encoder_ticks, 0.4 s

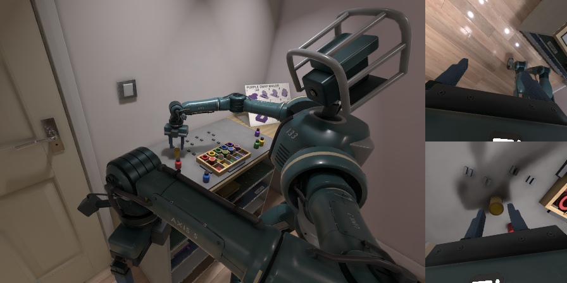R joints 85 22 -91 55 -92 86 -68, 605 -178 74, 0 0 -100, -98 -19 0, 46. L joints -8 108 17 103 109 -93 17, 375 450 246, 0 0 -100, 0 -100 0, 110. Torso joints 357. Base. Camera 221 643 650, 20 -84 -51, -96 -28 8
3016,2294,1018,2669,997,3022,1275,46,1952,3279,2237,3218,3291,988,2246,110,357,0,0,2048

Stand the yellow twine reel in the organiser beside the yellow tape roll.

3005,2292,1015,2666,993,3010,1275,46,1952,3279,2237,3218,3291,988,2246,110,357,0,0,2048
